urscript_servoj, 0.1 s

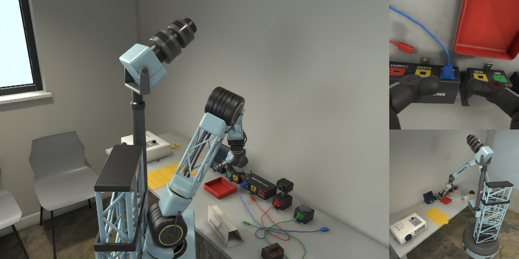R joints -18 24 44 116 -32 31 -51, 429 526 917, 17 26 -95, -69 72 8, 34, tips 0 -30 158, 30 125 157, 0 27 160, -30 124 157. Torso joints 371. Base. Camera 126 -955 1794, 3 93 -38, 100 -2 2
servoj([-0.3091, 0.4140, 0.7748, 2.0284, -0.5576, 0.5497, -0.8860])
rq_move(197)
set_thumb([0.000, -0.030, 0.158])
set_index([0.030, 0.125, 0.157])
set_middle([0.000, 0.027, 0.160])
set_ring([-0.030, 0.124, 0.157])
set_torso([0.371])
set_base([0.000, 0.000, 0.0000])

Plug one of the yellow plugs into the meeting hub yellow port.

servoj([-0.3078, 0.4099, 0.7778, 2.0299, -0.5545, 0.5523, -0.8870])
set_ring([-0.030, 0.123, 0.158])
